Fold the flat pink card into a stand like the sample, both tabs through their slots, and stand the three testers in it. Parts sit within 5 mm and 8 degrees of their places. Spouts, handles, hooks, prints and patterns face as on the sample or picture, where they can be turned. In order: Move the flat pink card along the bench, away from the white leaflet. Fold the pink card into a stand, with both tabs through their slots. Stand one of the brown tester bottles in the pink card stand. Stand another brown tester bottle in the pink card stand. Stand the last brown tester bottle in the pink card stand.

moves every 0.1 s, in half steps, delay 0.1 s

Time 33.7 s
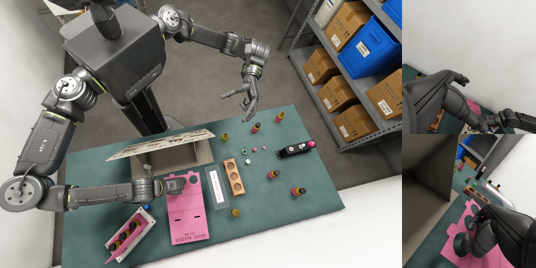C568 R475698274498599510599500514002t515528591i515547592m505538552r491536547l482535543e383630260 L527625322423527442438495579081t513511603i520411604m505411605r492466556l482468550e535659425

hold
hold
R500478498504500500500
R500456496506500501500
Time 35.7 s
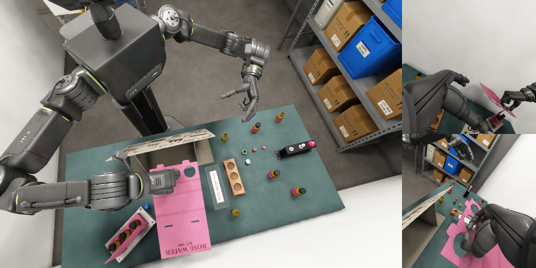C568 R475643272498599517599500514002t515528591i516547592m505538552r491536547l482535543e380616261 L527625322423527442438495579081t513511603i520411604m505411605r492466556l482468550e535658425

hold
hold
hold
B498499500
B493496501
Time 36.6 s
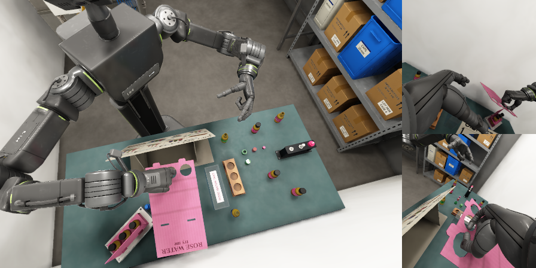C568 R470643273497599517599501514002t515528591i516547592m505538552r491536547l482535543e375615261 L522626323423527441438495578081t513511603i520411604m505411605r492466556l482468550e529658427

B457474505
B452470506
B447467507
R498500502 B443464507
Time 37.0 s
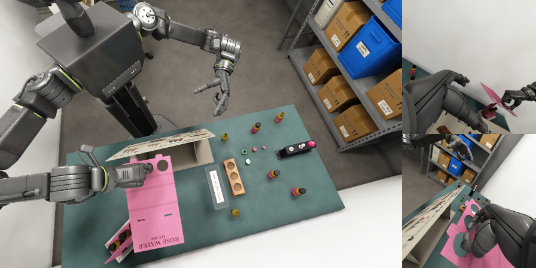C568 R451643277497599517599500516002t515528591i516547592m505538552r491536547l482535543e357615264 L502625327424527440437495577081t513511603i520411604m505411605r492466556l482468550e509658431

B440463507
B439462507
B438461508
B438461508
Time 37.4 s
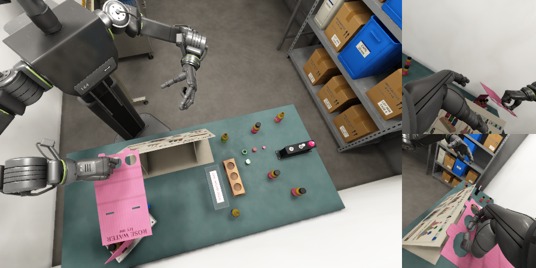C568 R425643281497599517598500518002t515528591i516547592m505538552r491536547l482535543e331615266 L474625333426527439435495576081t513511603i520411604m505411605r492466556l482468550e479658437

B438461508
B440463507
B444465507
B448468506
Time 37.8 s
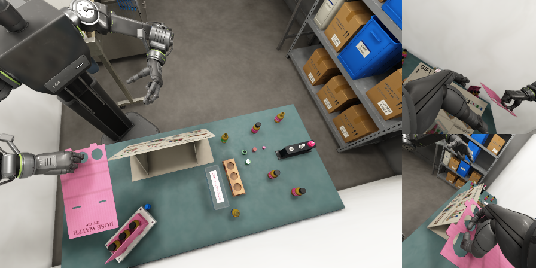C568 R401643285496598517598500520002t515528591i516547592m505538552r491536547l482535543e304615268 L449625337427527437434495575081t513511603i520411604m505411605r492466556l482468550e448658442

B453470506
B458474505
B465478504
B472483503
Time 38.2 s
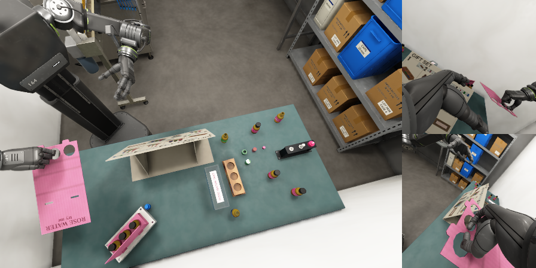C568 R375643288496598517598500521002t515528591i516547592m505538552r491536547l482535543e283615269 L423625341428527436432495573081t513511603i520411604m505411605r492466556l482468550e424658446

B479487502
B487492502
B494496501
Rt500509496i502491494
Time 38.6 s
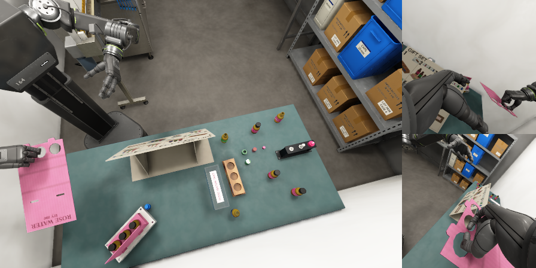C568 R365643289496598517598500522002t515528591i516547592m505538552r491536547l482535543e273615270 L412625343429527435432495573081t513511603i520411604m505411605r492466556l482468550e413658447

hold
hold
hold
hold
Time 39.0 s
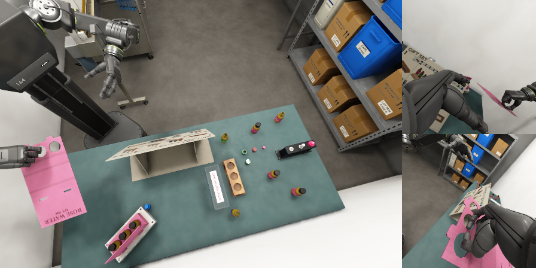C568 R366643289496598517597501522001t515528591i517547592m505538552r491536547l482535543e272615270 L413625343429527435432495573081t513511603i520411604m505411605r492466556l482468550e412658447

hold
hold
hold
R501520504 L486486496503500492500t500495501i500508501m500506500
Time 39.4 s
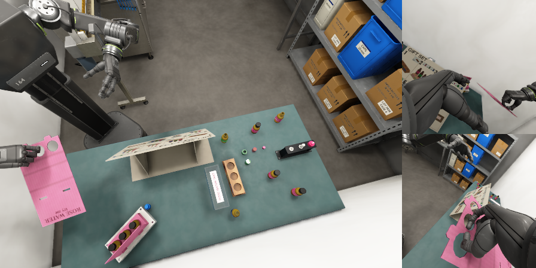C568 R365643289496599517598500522001t515528591i518547591m505538552r491536547l482535543e272615270 L412625343429527435432495573081t513511603i520411604m505411605r492466556l482468550e412658447

R501544506500502500500 L471476490506498483500t500489501i500514501m500511500
R503570506 L444484479510498471500t500489501i500514501m500512500
R505586507498504500500 L425504468513498461500t500487500i500511500m500512500
R507594509 L408530458516498456500t500488500i500511500m500512500
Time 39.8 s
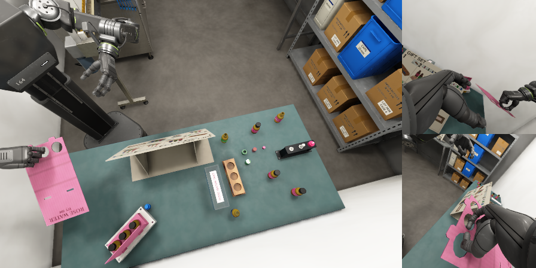C568 R366648290496598517598501522001t515528591i518547591m505538552r491536547l482535543e272617270 L409623342431533436431498572067t513501605i520424605m505420605r492466556l482468550e414656446

R509598509498504500500 L401548455518498452500t500488500i500511500m500512500
R509598511498504498500t502509496 L401560455516498450500t500497500i500501500m500501500
R509600511 L405568456514500449500t500492500i500502500m500503500r500500499
R509600511498504498500e515522496 L412576459512502449500t500497500i500502500m500504500
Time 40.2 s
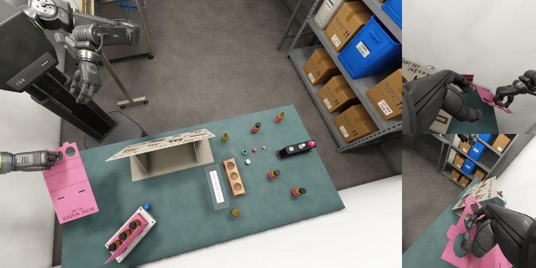C568 R367662290496599516598501520001t515528591i518546591m505538552r491536547l482535543e273621269 L396630335442554439431508572043t513489605i520435606m505432605r492466556l482468550e416654439

R509598509 L420582460512504449500t500496500m500505500
R509598509498504500500 L430588463511506447500i500501500m500501500
R509596511500504500500t501511494i499493496 L440592466509510447500t500493499i500504499m500503499
R507590511500504500500 L451598472506514448500t500499500i500501500m500502500
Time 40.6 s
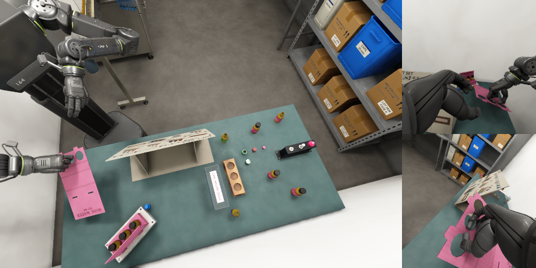C568 R369676291497599516598500518002t515527592i518545590m505538552r491536547l482535543e275625269 L385641329456569443435520573038t513486605i520436606m505435605r492467555l482468550e415657429

R505578511502504500500 L461604475504516450500t500496499i500503499m500503499
R502562512 L472612478502520452500t500502500i500499500m500500501
R500546514506502501500 L482618480500522452500e480534512
R498538514508500501500 L494624483500526454500m500499500
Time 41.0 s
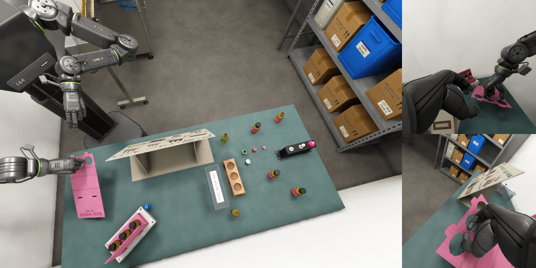C568 R370691293497599517599500516002t515527592i516546590m505538552r491536547l482535543e278629269 L378659324475582448449535579032t513482604i520439605m505437605r492467555l482468550e411663426

R496532514510500501500 L504628486498528453500
R496530514508500501500i501494497 L511632489497528457500
R496526514508500501500 L517630492497528459500
R497522512 L519614496498522466500
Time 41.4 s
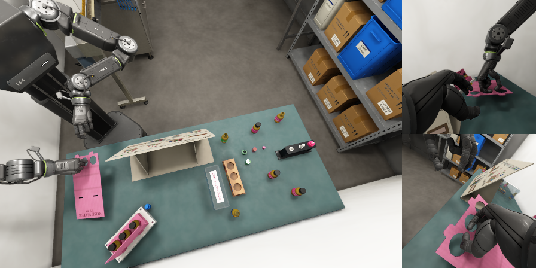C568 R370696294496598521599500516002t515527592i516546590m505538552r491536547l482535543e279632269 L378678321489586450471545584035t513484604i520437605m505437605r492467555l482468550e409668430

R499514508 L518590498499518474500
R499508506 L512560500
L506536501499506492500
hold
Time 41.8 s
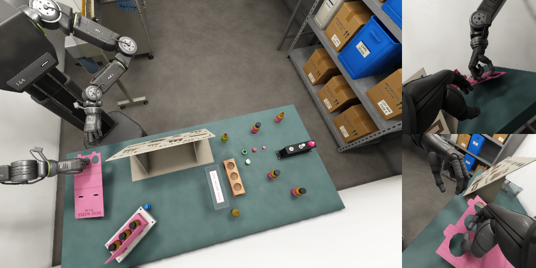C568 R370699296496597523599500516002t515527592i516546591m505538552r491536547l482535543e279633269 L381694320497586450487549586035t513484604i520437605m505437605r492467555l482468550e406671433

hold
L500500502
hold
Rt501512493i501494498
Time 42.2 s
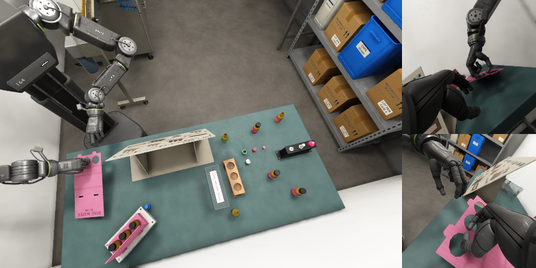C568 R370699296496597523599500516002t515527592i516546591m505538552r491536547l482535543e279633269 L381696320498586449489550586035t513484604i520437605m505437605r492467555l482468550e406671433

hold
hold
hold
Rt502510494i502491495 L500498504
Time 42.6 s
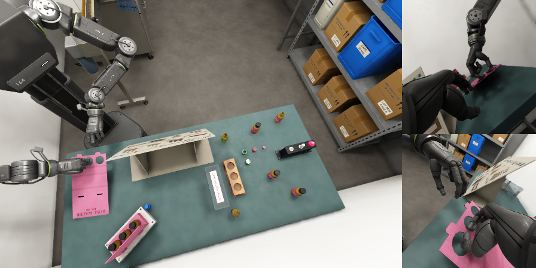C568 R370699296496597523599500516001t515529591i515547593m505538552r491536547l482535543e279633269 L381696320498586449489550586035t513484604i520437605m505437605r492467555l482468550e406671433

hold
hold
Rt500507498i501493496 L500498504
Le504494499
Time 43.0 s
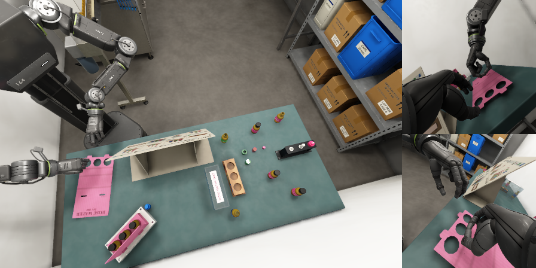C568 R370699296496597523599500516000t516534588i517543590m505538552r491536547l482535543e279633269 L382696320498586449489550586035t513484604i520437605m505437605r492467555l482468550e406671433

hold
Rt500506497i500493496
Rt500506497
R500504504496504500500t500505498i500494497m500500501l500500501 L503498494
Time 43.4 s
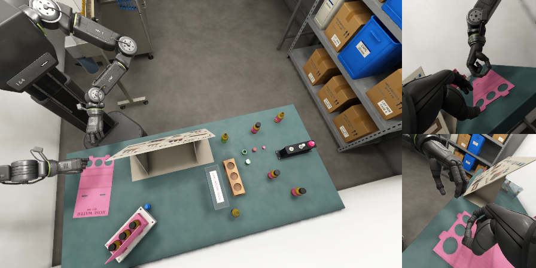C568 R370699296496597523599500516000t515534589i518542591m505538552r491536547l482535543e279633269 L382696320498586449489550586035t513484604i520437605m505437605r492467555l482468550e406671433

R501514508486510498500t500498500i500502499m500499504r500499503 L508500481500502500500
R504524513478514497500t500490502i499512501m500499508r500497505l500499504 L514502466500506500500
R506532515470518496500t500486502i498516501m500499508r500499504l500499504e520508501 L520502456500508500500
R508534515470518496500t499488501m500500506 L522502452500508500500
